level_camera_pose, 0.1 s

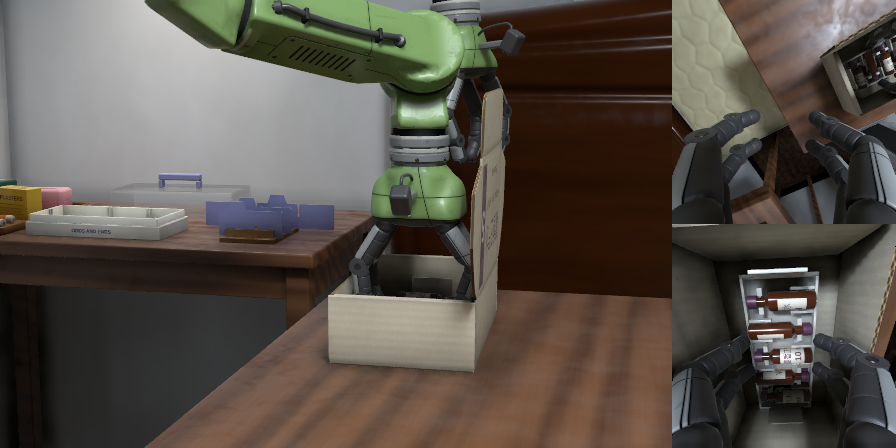R 82 256 1060, 0 100 0, -97 0 26, 67, tips 18 -43 146, 18 40 146, -18 40 146, -18 -42 146. L 155 117 1283, 8 99 -7, -70 0 -71, 52, tips 18 34 147, 18 -34 147, -18 -34 146, -18 34 147. Base. Camera 286, 0 16 99, 100 0 0
R520564515500600500403500526067t500500500i500500500m500500500r500500500 L539529571508599493430500429052t500500500i500500500m500500500r500500500 B500500500

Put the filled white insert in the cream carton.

R520566515500600500403500526053t500507500i500486498m500486499r500517498 Lm500499500r500501500
